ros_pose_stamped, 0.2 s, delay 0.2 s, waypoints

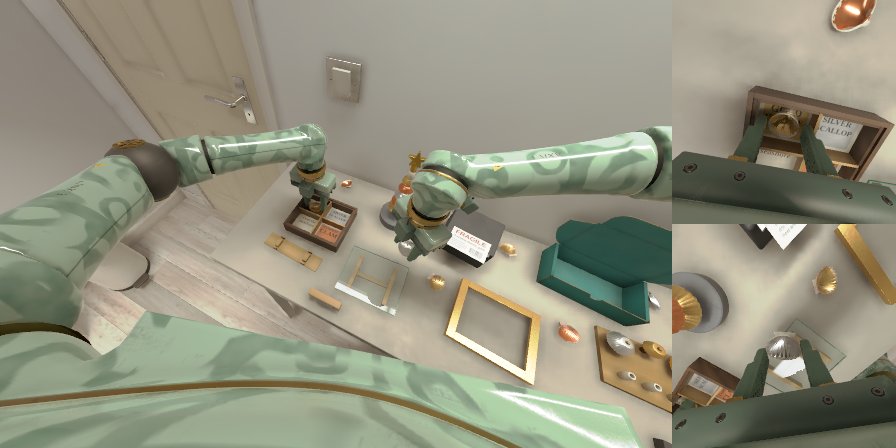R 380 -103 99, -1 1 -100, -82 -57 1, 41. L 515 142 36, 1 1 -100, -28 -96 -1, 44. Base. Camera 122 12 551, 54 10 -84, 18 -98 0
right_pose: {position: {x: 0.3796, y: -0.1029, z: 0.0987}, orientation: {x: 0.887, y: -0.462, z: -0.008, w: 0.001}}
right_gripper: {position: 0.0411}
left_pose: {position: {x: 0.5146, y: 0.1425, z: 0.0358}, orientation: {x: -0.990, y: 0.143, z: -0.004, w: 0.004}}
left_gripper: {position: 0.0437}
base: {forward: 0.0000, left: 0.0000, turn_left: 0.000}

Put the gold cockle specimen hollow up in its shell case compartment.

right_pose: {position: {x: 0.3857, y: -0.0860, z: 0.0978}, orientation: {x: 0.886, y: -0.463, z: -0.007, w: 0.001}}
right_gripper: {position: 0.0384}
left_pose: {position: {x: 0.5231, y: 0.1570, z: 0.0651}, orientation: {x: -0.994, y: 0.103, z: -0.026, w: 0.007}}
base: {forward: 0.0002, left: 0.0003, turn_left: 0.000}
